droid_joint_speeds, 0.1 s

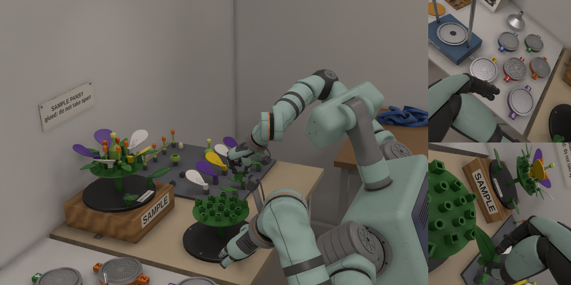R joints 142 59 -91 118 114 -106 107, 534 -89 941, 6 -32 -95, 99 16 0, 3, tips 13 28 104, 14 49 106, 6 37 57. L joints 160 147 -78 134 -100 123 -108, 329 353 1038, 36 -80 -48, -52 -60 62, 81, tips 13 10 103, 18 -89 104, 3 -89 105. Torso joints 76. Base. Camera -78 1222 1680, 43 -81 -41, -89 -46 -3

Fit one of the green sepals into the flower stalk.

[-0.37, -0.24, 0.57, 0.06, -0.40, 0.57, -1.14, 1.00, 0.000, 0.000, 0.000, 0.000, 0.000, 0.000, 0.000, 0.000, 0.000, 0.00, 0.00, 0.00, 0.00, 0.00, 0.00, 0.00, 0.00, 0.000, 0.000, 0.000, 0.000, 0.000, 0.000, 0.000, 0.000, 0.000, 0.000, 0.000, 0.000, 0.00]
